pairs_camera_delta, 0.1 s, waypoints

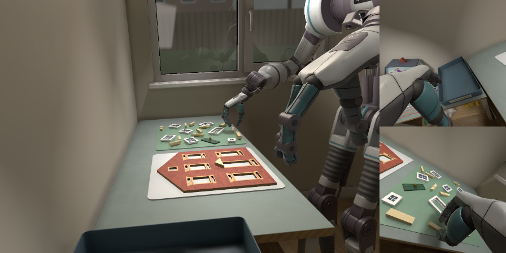R 239 -19 1405, 4 96 27, -99 0 16, 20, tips 22 38 153, 30 78 155, 6 78 154. L 206 24 396, 5 96 26, 95 -12 28, 119, tips 21 13 152, 30 -130 154, 6 -130 154. Base. Camera 418, -5 -96 -26

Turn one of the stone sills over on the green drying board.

R: position x=+0 y=+1 z=+0 rotation rx=+0.0 ry=-0.3 rz=+0.0 grip=+1 thumb thumb_x=+0 thumb_y=+0 thumb_z=+0 index index_x=+0 index_y=+0 index_z=+0 middle middle_x=+0 middle_y=+0 middle_z=+0 | L: position x=+0 y=+0 z=+0 | base forward=+0 left=+0 turn_left=+0.0
